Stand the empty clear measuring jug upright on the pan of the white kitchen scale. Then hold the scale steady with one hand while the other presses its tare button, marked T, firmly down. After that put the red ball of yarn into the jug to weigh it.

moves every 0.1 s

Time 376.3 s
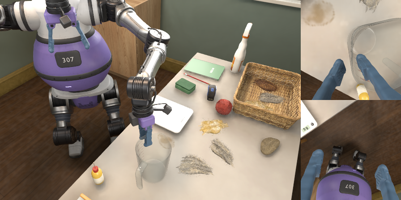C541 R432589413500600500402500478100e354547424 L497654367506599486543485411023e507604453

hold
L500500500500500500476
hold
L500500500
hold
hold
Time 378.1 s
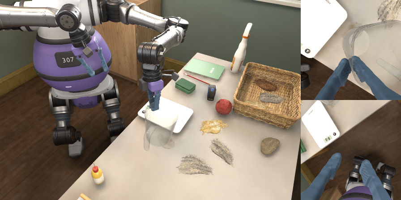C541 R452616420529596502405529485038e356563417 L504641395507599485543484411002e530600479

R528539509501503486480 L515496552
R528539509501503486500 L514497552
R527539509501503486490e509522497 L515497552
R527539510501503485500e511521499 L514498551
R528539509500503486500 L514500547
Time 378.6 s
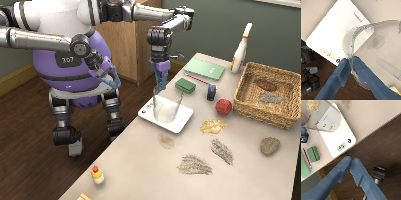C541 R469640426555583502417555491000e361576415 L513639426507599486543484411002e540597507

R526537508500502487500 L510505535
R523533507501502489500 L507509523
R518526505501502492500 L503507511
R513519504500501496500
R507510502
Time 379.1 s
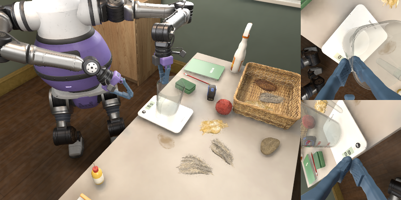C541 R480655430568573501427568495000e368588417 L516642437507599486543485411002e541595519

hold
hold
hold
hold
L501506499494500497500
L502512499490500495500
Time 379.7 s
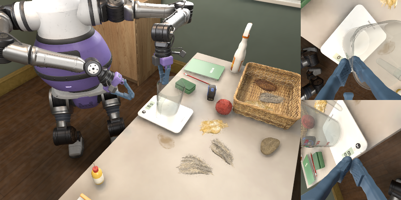C541 R481657430569573501427568495000e369588417 L516643437508598483543481411002e541595521

L502513500490500496500
L501511500493500497500
L500509500
L500507500499501499522
hold
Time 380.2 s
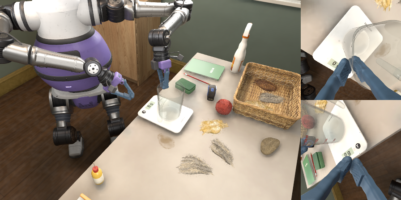C541 R481657430569573500427568495000e369588417 L516649437513596473541470414002e540595525

L500500500500500500500
L500500500
hold
hold
hold
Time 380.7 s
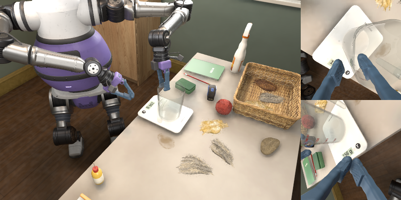C541 R481657430569573500427568495000e369588417 L516650437513595473541470414028e540595525

R503503499 L500488501
R507505498 L499476503
R509507498 L495470509502501500500
R511508497 L491473516505502500497
R514511497 L486494525508502500500
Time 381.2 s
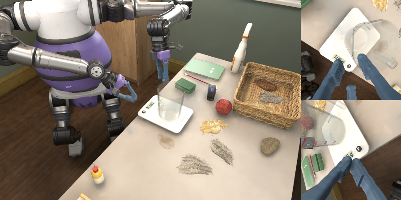C541 R484660429569573501427568495000e372591419 L514638441513596476539473412028e540593526

R515513496 L482518531510503500488
R515514496 L485534527511504501500
R514514497 L490542519511504501492
R512514498 L496546510510503500500
R510513498 L499547504510503500493
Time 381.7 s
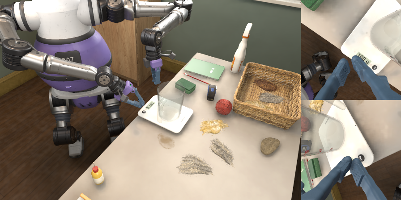C541 R492667428568573501427568495000e379600423 L508656453511599494534491406006e540596526

R508511498 L501545502510503500500
R506510500 L501541502509503500500e500511482
R504508500 L501532502506502500500
R503506500 L501521500
R501504500 L500512501501501500500
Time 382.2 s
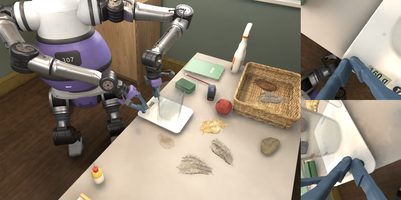C541 R495672427569573501427569495000e382605426 L508676454511599507530504405000e540602517

hold
R500500500
hold
L500501500
L500506500
L500511500
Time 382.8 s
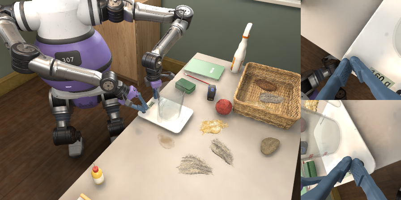C541 R495673427569573500427569495000e382605427 L508677454511599508529504404000e540602517

L500510500
hold
R501502499500500500500
hold
hold
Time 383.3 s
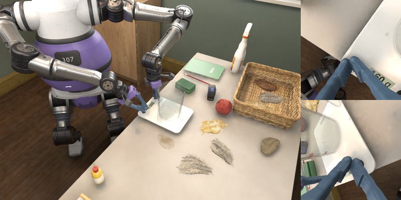C541 R495673427569573500428569494000e382605427 L508678454512599507529503404000e540602517

R501504499 L500509500
R501509499 L500507500
R501511500 L500505500
R501509499 L500504500
R500506499
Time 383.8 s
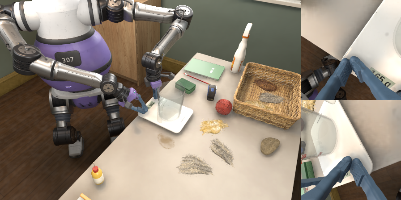C541 R495676427569572500428569494000e382608427 L508677454511599507529503404000e540602517

L500504500
hold
hold
R496489500
R490472501
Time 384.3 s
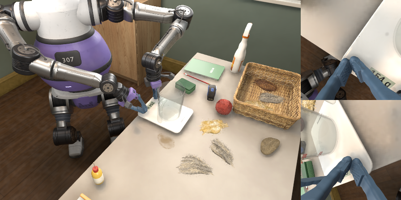C541 R495675427569572501428569495000e382606426 L508677454511599507529504404000e540602517

R483459504e479468481
R477455507500500500540e474465480 L501502500
R475456508500500500540e475462484 L504490501
R475459508500500500540 L511477504500501500500
R480466508500500500540 L524474510500504500500
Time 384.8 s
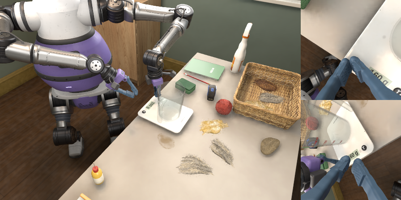C541 R483651431569572500428569494016e369587417 L511673454511599507529504404000e540600520

R485477506500499500540 L536479515500506499500
R493488503501499500540 L544487517500508499500
R498497500501500501540 L546492517500509499500
R500500499500500501527 L547493518501509498500
R501500500500500500500 L547493517500509498510
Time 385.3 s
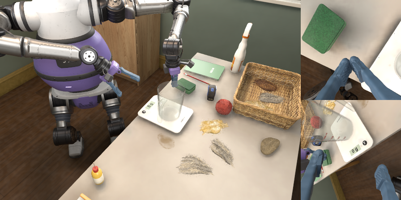C541 R479645432569573500427569494100e365582416 L533665464514599506514504401000e539591537

L548494511500509498500
L548493503500509498531
R500501500 L546493490500510499500
L543493479500510499527
L537494468500509498500
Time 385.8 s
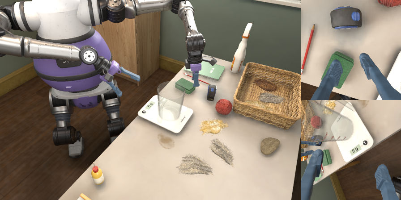C541 R479645432569572500428569495100e365582416 L559661462517599503496503400045e538590538

L532494462500509497528
L529494459500509498500
L529494458500509498528e503513458
L528496458500509498500e500510457
L527498461500508498500
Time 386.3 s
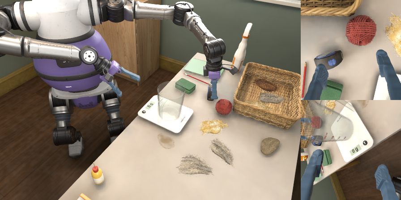C541 R479645432569572500428569495100e365582416 L576658441519598500480504402094e540598517

L521506471500506498500
L514512481500504498500
L507509490
hold
hold
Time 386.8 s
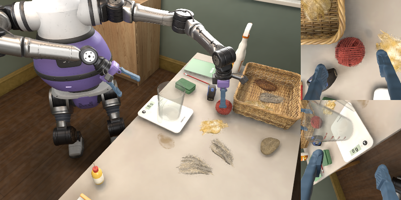C541 R479645432569573500428569495100e365582416 L583661432521598499474505404094e539601505

L500500500
L500502500
L502509500
L504518499
L505525499
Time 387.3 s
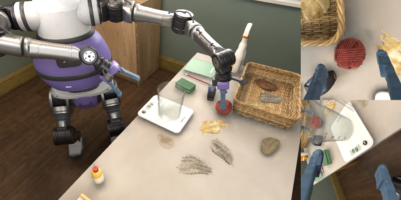C541 R479645432569572500428569495100e365582416 L584665432521598499474505404094e539602505

L506527500499500500494
L505523500
L504517500
L502509500
hold
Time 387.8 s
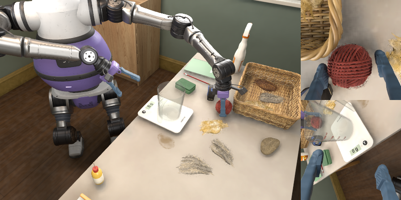C541 R479645432569573500428569495100e365582416 L587676432521598498474504404088e538606502

hold
L500500500500500500460
L500500500500500500460
L500500500500500500460
hold
L500500500500500500490
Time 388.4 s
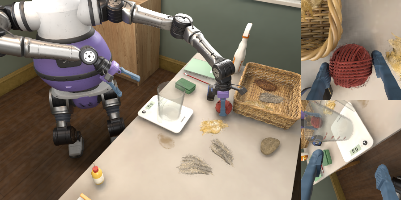C541 R479645432569572500428569495100e365582416 L587676432521598498474504404075e538606502

L500500500501500500490
L500500500501500500490
L500500500500500500490
L500500500500500500490
L500500500500500500490
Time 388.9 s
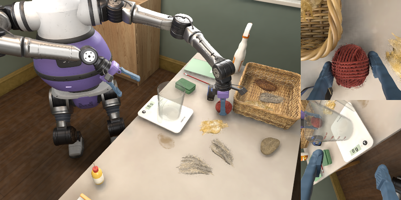C541 R479645432569573500428569495100e365582416 L586676432521598499474505404064e538606502

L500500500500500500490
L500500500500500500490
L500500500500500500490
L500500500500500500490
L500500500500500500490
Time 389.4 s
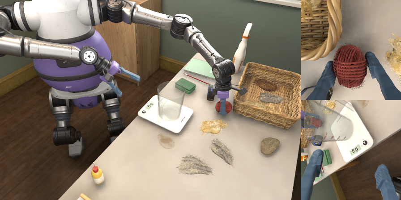C541 R479645432569572500428569495100e365582416 L586676432521598499474504404055e537606502

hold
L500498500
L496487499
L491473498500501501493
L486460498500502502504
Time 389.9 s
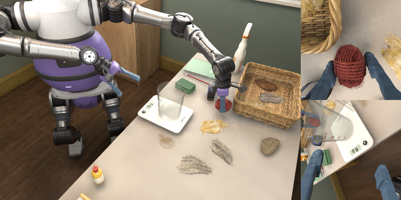C541 R479645432569573500428569495100e365582416 L585670431521598499473504404053e538604503

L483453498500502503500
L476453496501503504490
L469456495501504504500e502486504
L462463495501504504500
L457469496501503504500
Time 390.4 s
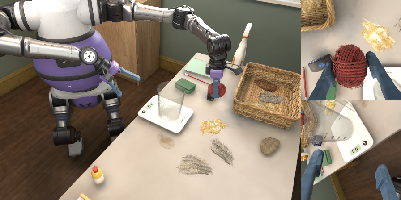C541 R479645432569572500428569495100e365582416 L572648430516599498468503405058e540597507

L454473495501503505500
L453473494501504505500
L452473494501504505500
L452474494501503504500
L453474494501503504500
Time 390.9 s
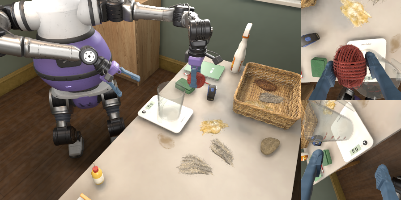C541 R479645432569573500428569495100e366582416 L544631427508600499461502408054e539595505

L453476495501504505500e498493486
L453485495501504505500
L457497495501503504500
L473511497501502503500
L490520499500501502504
